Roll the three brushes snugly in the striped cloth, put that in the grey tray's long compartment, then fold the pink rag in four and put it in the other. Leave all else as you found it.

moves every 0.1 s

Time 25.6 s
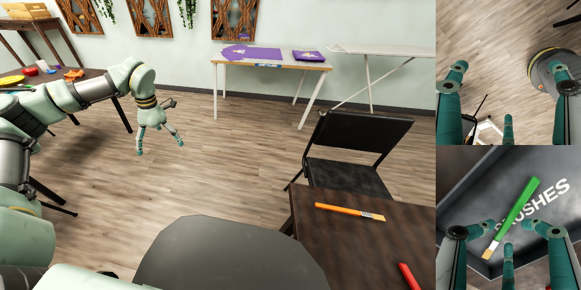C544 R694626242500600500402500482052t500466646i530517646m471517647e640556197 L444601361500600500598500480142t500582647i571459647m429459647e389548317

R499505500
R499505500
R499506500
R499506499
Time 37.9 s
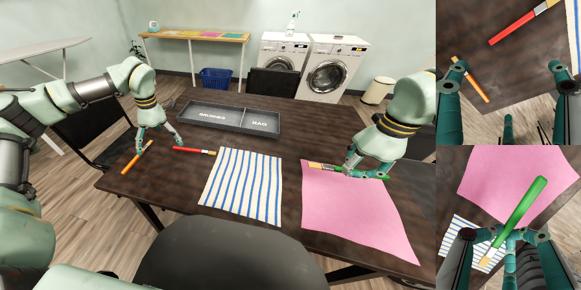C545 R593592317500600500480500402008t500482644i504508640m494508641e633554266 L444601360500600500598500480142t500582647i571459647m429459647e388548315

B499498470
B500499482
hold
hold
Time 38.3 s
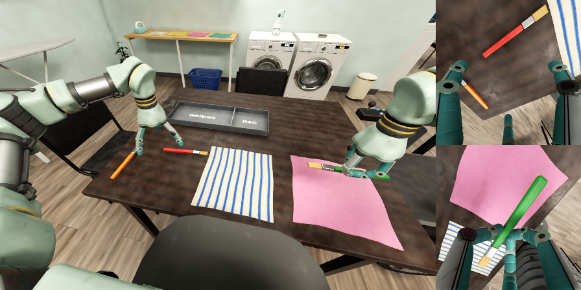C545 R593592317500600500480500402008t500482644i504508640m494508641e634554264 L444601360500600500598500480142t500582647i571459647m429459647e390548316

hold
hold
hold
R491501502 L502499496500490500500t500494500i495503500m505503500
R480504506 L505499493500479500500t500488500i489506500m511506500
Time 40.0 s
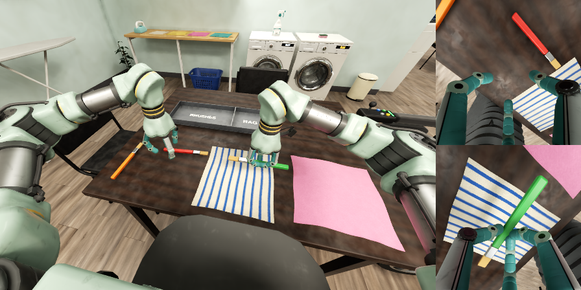C545 R533609339501600500480500402008t500482644i504508640m494508641e592563305 L453602349500600500537500593064t500547647i532482647m469482647e392557318

R456522514 L505499493500480500500t500488500i495503500m505503500
R471526509 Lt500487500
R485530504 Lt500496499i493504498m507504498
R494532502e495515499 Lt500487495i481511492m518510492
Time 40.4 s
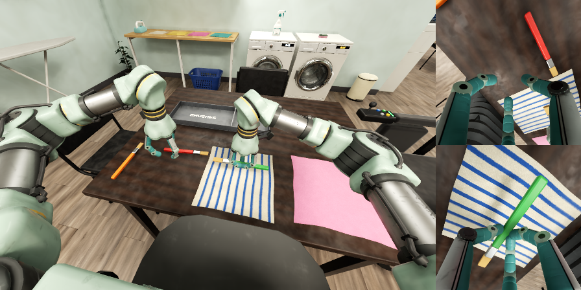C545 R521617343501600500480500402008t500482644i504508640m494508641e581568308 L455602347500600500520500598047t500534647i526485647m474485647e393558318

R499531500e498515498 Lt500497500i501500500m499499500
R500529499
R501524498
R501519499 Li504497501m496498501
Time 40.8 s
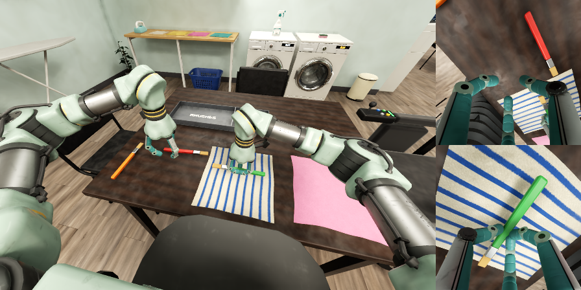C545 R520627344500600500480500402008t500482644i504508640m494508641e581573308 L455602347500600500520500598044t500531647i526486646m475485646e393558318

hold
R501505499t500522488i481485484m519485484
Rt500508496i493494495m507494495
Rt500499500i501500500m499500500
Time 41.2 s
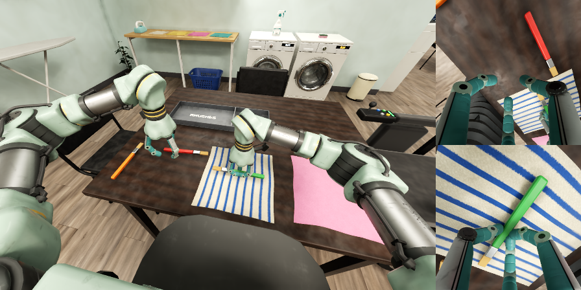C545 R520630344500600500480500402009t500481645i505508641m494508641e581575307 L454602347500600500520500598046t500531647i527484646m474485646e393558318

Rt500498500i502501500m499501500
Rt500498500i502501500m498502500
Ri501501500m499501500
hold
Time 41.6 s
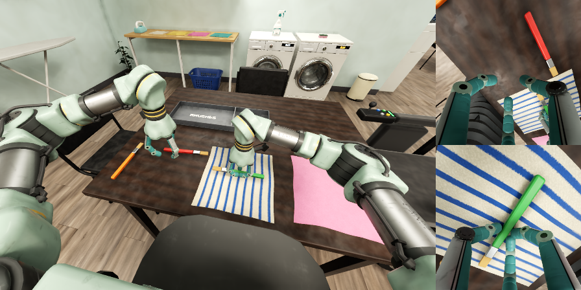C545 R520630344500600500480500402015t500478645i507509641m492510642e581575307 L454602347500600500520500598046t500531647i527484646m474485646e393558318

Ri505502501m496501501
Rt500497501i511503503m490503503
Rt500496501i512503504m488503504
R501498499t500495501i511503504m489503503
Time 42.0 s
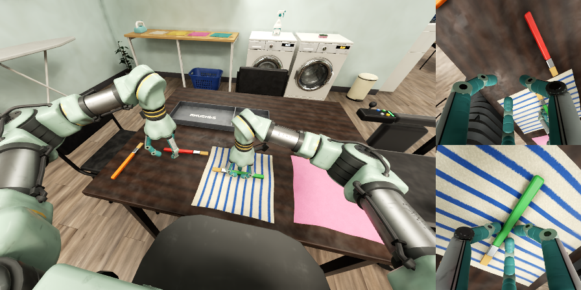C545 R520630344500600500480500402027t500476646i516512644m484512644e581575307 L454602347500600500520500598046t500531647i527484646m474485646e393558318

R501497499i507502503m493502502
R501495499t500496500i506502501m494503501
R500493499t500497501m496502501
R500491499t500497500i504502500m496502500
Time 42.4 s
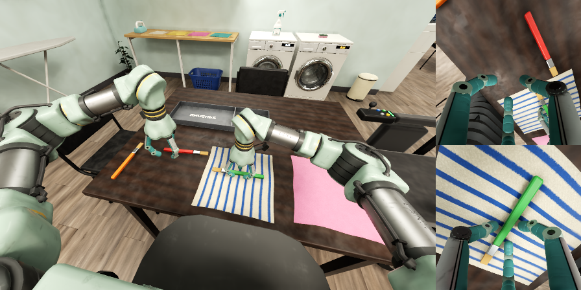C545 R521629344500600500480500402041t500471646i524514646m475515646e581575307 L454602347500600500520500598046t500531647i527484646m474485646e393558318

R500488499t500498500m498501500
R500485499
R501482498
R501481498
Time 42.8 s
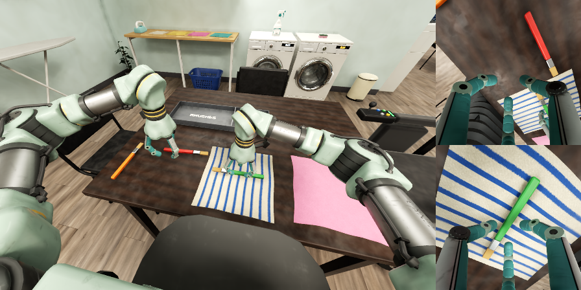C545 R520625344500600500480500402045t500469646i527516646m474515646e581572308 L454602347500600500520500598046t500531647i527484646m474485646e393558318

R501483498
R501486499
R501491499
hold
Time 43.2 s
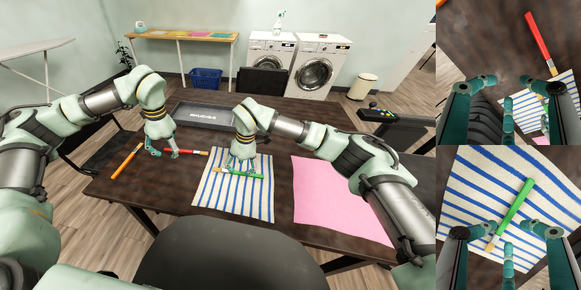C545 R520621344500600500480500402046t500469646i527516646m474515646e581569308 L454602347500600500520500598046t500531647i527484646m474485646e393558318

hold
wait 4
L501497498
L501497497
hold
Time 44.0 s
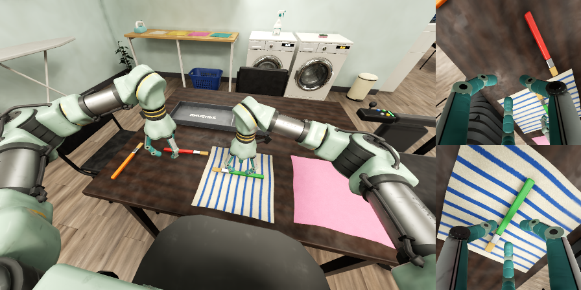C545 R521621344500600500480500402046t500469646i527516646m474515646e581568308 L455602347500600500520500598046t500531647i527484646m474485646e393558318

hold
hold
L502501508500499500500t500503500i503499500m497498500
L504505518
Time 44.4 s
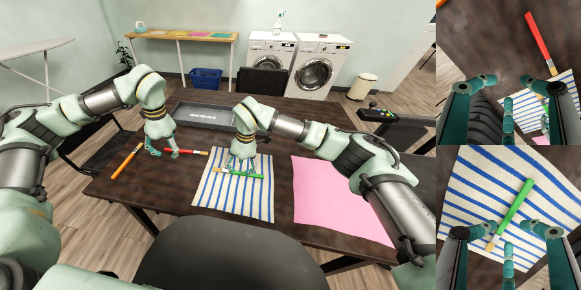C545 R521621344500600500480500402046t500469646i527516646m474515646e581568308 L455602348500600500520500598049t500532647i528484646m472484646e393558318

L507510533500497500500i502499500
L508514545500497500500
L509518555501496500500
L510520559501496501500e536510520
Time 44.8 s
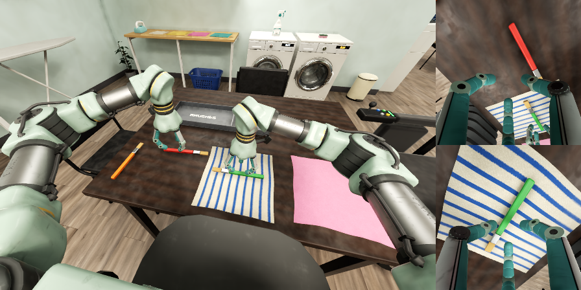C545 R520621344500600500480500402046t500469646i527516646m474515646e581568308 L457607362500600499517501599052t500534647i529483647m471483646e399559322

L509522552501496501500
L507523541
L504527525501498500500
L502528513
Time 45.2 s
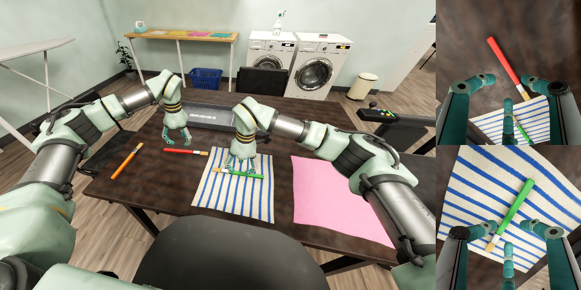C545 R520621343500600500480500402046t500469646i527516646m474515646e581569308 L459615375500600499513501599052t500534647i529483647m471483646e408563327

L501527505
L501523501
L501514500
L501507499
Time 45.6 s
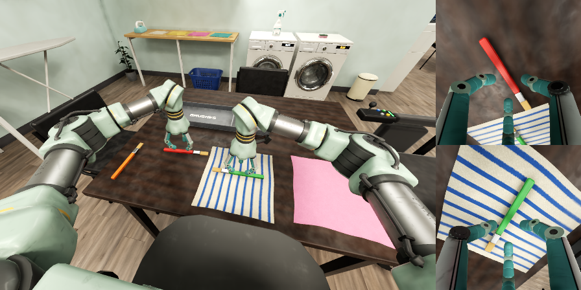C545 R520621343500600500480500402046t500469646i527516646m474515646e581569308 L459623376500600500513500599052t500534647i529483647m471483646e409568327

hold
hold
hold
L503504496
L504510494
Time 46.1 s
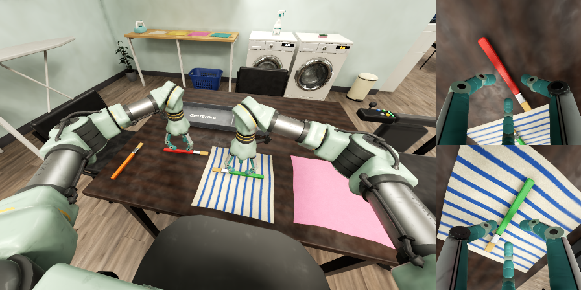C545 R520621343500600500480500402046t500469646i527516646m474515646e581569308 L459624376500600500513500599052t500534647i529483647m471483646e409569327

L505514493
L504514495
L503513496
L501512498t500498500i498501500m502501500
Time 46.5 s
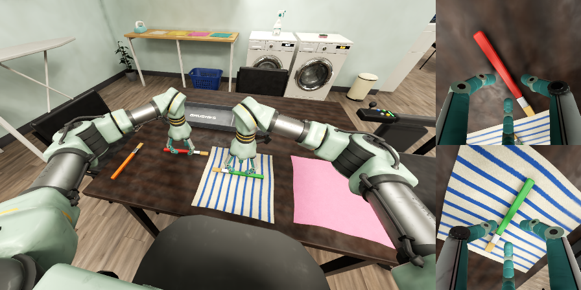C545 R520621343500600500480500402046t500469646i527516646m474515646e581569308 L460629375500600500513500599052t500534647i529483647m471483646e409572326

L501509498t500495498i494503498m506504498
L500505499t500498500i498501500m502501500
L501502499t500494498i493504498m506504498
Lt500501501i502499501m499499501
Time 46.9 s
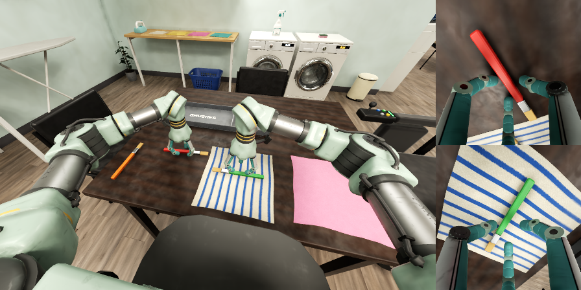C545 R520621343500600500480500402046t500469646i527516646m474515646e581569308 L460631375500600500513500599040t500528645i524486645m476486645e409573326

Lm498499501
Lt500502501i502499501m498499501
Lt500496499i495503499m504503499
Lt500497500i498501500m502501500
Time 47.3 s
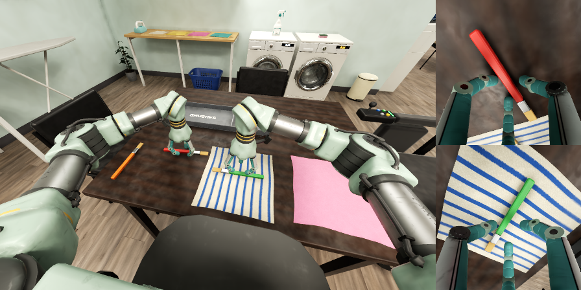C545 R520621343500600500480500402046t500469646i527516646m474515646e581569308 L460631375500600500513500599040t500528646i524486646m476486646e409573326

Lt500494499i493504498m507504498
Lt500484494i481511491m519511491
Lt500497499i497502499m503502499
Lt500493498i492504497m508504497
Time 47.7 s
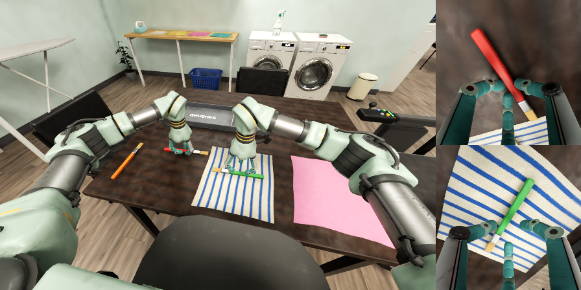C545 R520621343500600500480500402046t500469646i527516646m474515646e581569308 L461631375500600500513500599021t500521644i514491643m485491643e409573326

Lt500490496i490506495m510506495
Lt500486494i485509492m515509492
L500499499t500480489i480514485m520513486
L500500499t500482490i487512490m513511490
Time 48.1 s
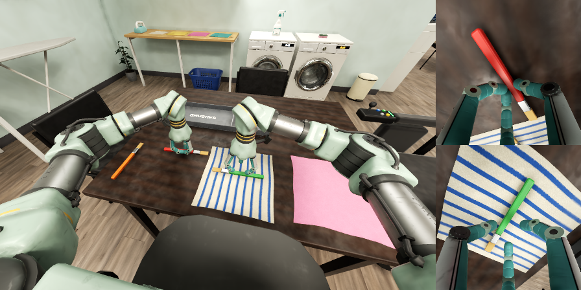C545 R520621343500600500480500402046t500469646i527516646m474515646e581569308 L461631375500600500513500599009t500518644i506492640m494492640e409573326

Lt500476485i482515484m517515484
Lt500475485i481516483m518516483
Lt500472483i478518480m521518480
Lt500473484i477518479m522518480
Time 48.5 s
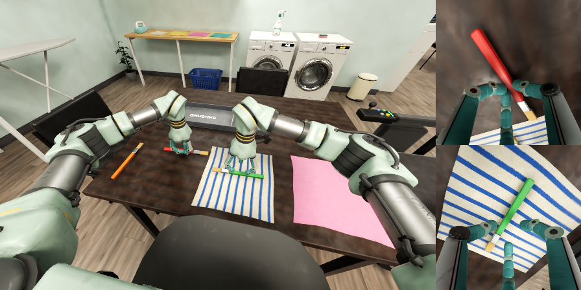C545 R520621344500600500480500402046t500469646i527516646m474515646e581569309 L460631375500600500513500599009t500516643i505491640m494491640e409573326

hold
hold
Li477520477m523519478
hold
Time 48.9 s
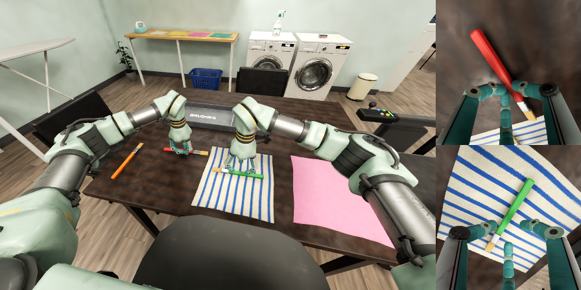C545 R520621344500600500480500402046t500469646i527516646m474515646e581569309 L460631375500600500513500599009t500515642i505490641m495490641e409573326

hold
hold
L500498499
L500491499
L500483499t500476485
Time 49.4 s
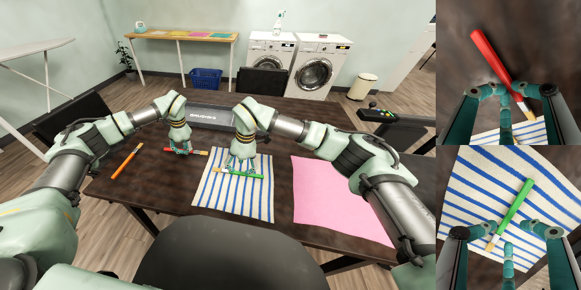C545 R520621344500600500480500402046t500469646i527516646m474515646e581569308 L460630375500600500513500599008t500514642i505490641m495490641e409573326

L501475498t500479487i479519478m520519479
L501473498t500483491i482517483m517517484
L501475498t500486494i486515487m513515488
L500482499t500490496i490513491m508513492
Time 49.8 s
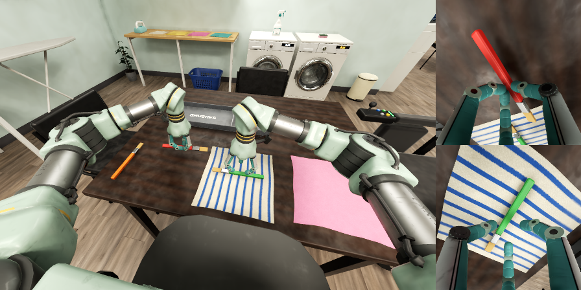C545 R520621343500600500480500402046t500469646i527516646m474515646e581569308 L461623375500600500513500599009t500514642i506490642m495490641e409569327

L500489499t500493497i495510494m504510495
Lt500496499i500507498m500507498
Li500506498m500506498
Li498506498m501506498
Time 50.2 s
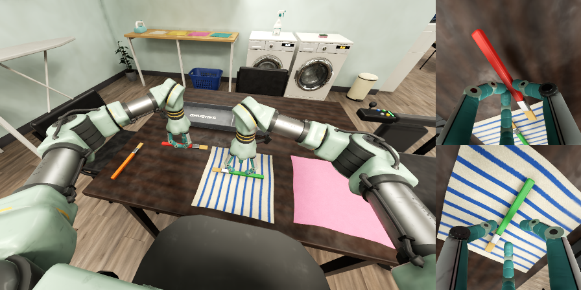C545 R520621343500600500480500402046t500469646i527516646m474515646e581569308 L460621375500600500513500599010t500517644i507491642m493491642e409567327

Lt500490496i494508496m505508496
R501497499 L501496499
R501488499 L501488498t500488495i492509494m507509495
R502475499 L505478497t500487494i491510493m509510493
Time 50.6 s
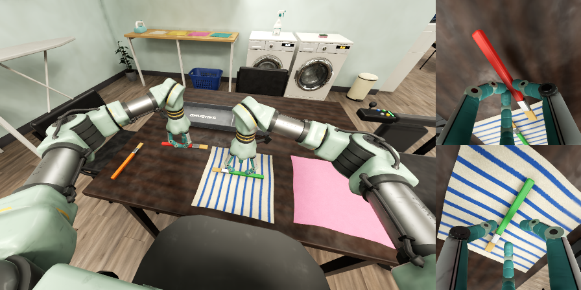C545 R520620343500600500480500402046t500469646i527516646m474515646e581568308 L460620375500600500513500599010t500516645i507491643m493491642e409567327

R504460497 L519474491t500486494i490511492m510511493
R511453494 L537475484500501500500i489511492m511511492
R530459488 L557483477500502500500t500485493i489512491m511512491e535499514
R552472481 L570490472500503500500t500484492i488512490m512512490e546505516
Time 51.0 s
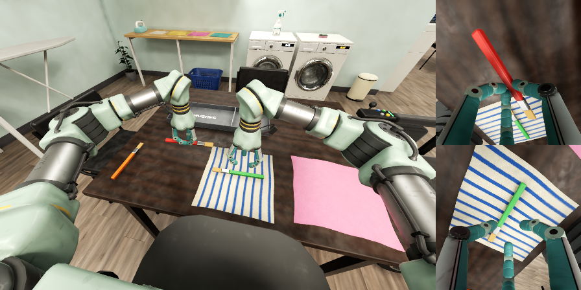C545 R524608342500600501480501402046t500469646i527516646m474515646e585559308 L469613371500600500514500599009t500516645i506491643m494491643e414563329

R570485475 L577496470500504500500i487513489m513513489
R579492471e569499462 L580498468t500483491i486514488m514514488
R582494470e568502456 L580498468500503500500t500482490i485514487
R582495469e565500451 L578499467500503500500i484515486m515515487
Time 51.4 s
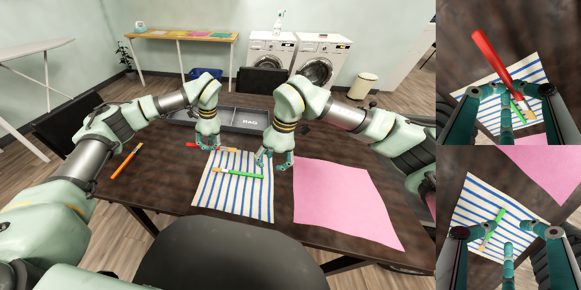C545 R546604334500600501480501402046t500469646i527516646m474515646e605557297 L493612362500600500517500598009t500515645i506491643m494491643e430565334

R582496469 L573499469500503500500t500481490m516515486e561498506
R581496470 L566501473500503500500t500480489i483516485m517516485e558497503
R574497472 L551509479i482516484m518516484e545503500
R565496475 L535517485500502499500
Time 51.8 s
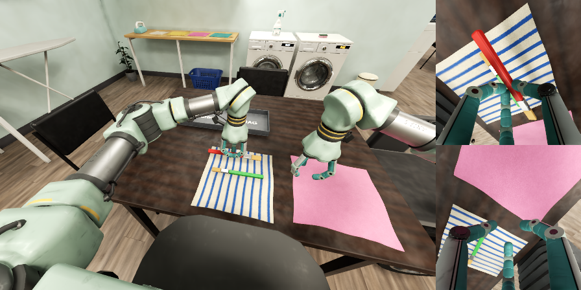C545 R572603325500600501480501402046t500469646i527516646m474515646e624557280 L515613353499600500521500598009t500515644i506491643m494491643e448564336

R549496481 L518526491
R535497487 L507531496m517516485
R519497492 L501532498
R509498496 L499530500t500481489i483516485m516516485
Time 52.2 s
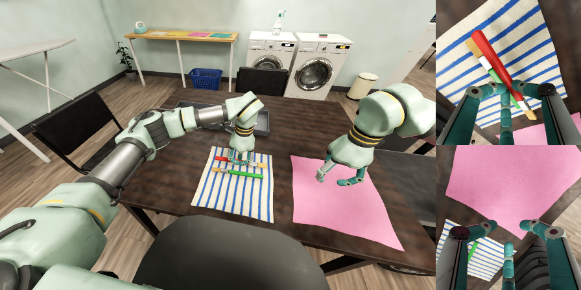C545 R586602320500600500480500402046t500469646i527516646m474515646e631555268 L520622351500600500521500598009t500515644i506491643m494490643e452570335

L499525499
L499519499
L499512499
Lt500482490i482514485m517514485
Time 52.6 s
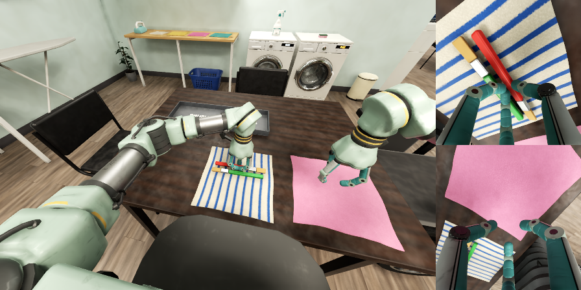C545 R586602320500600500480500402046t500469646i527516646m474515646e632555268 L520629351500600500522500598009t500514644i506490643m494490643e452575334

Lt500488494i489510491m510510491
Lt500501500i503502500m497502500
Lt500510502i513496503m487496503
Lt500511503i514495504m486495504
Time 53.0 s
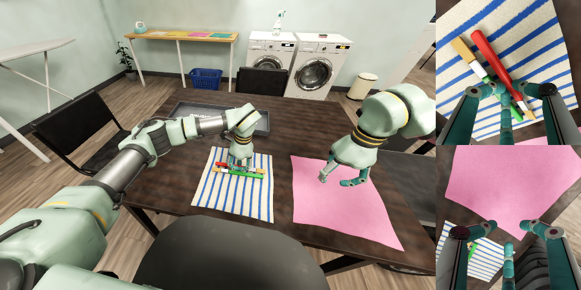C545 R586602320500600500480500402046t500469646i527516646m474515646e632555268 L520630351500600500522500598014t500517644i508490643m491490643e452575334

Lt500510503i514496504m485496504
Lt500503501i508500502m492500502
Li503501500m497501500
Lt500501500i503500500m498500500
